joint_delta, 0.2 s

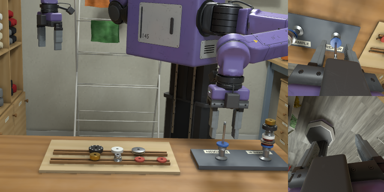R joints 170 -16 -25 131 41 -57 -25, 362 -340 219, 0 0 -100, 0 -100 0, 94. L joints 94 100 76 121 -66 -98 98, 365 443 87, 0 0 -100, 73 -68 0, 48. Torso joints 760. Base. Camera 1221 926 420, -72 -65 -25, -68 73 5

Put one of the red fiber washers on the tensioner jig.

L529500557506590395550500 B500500500
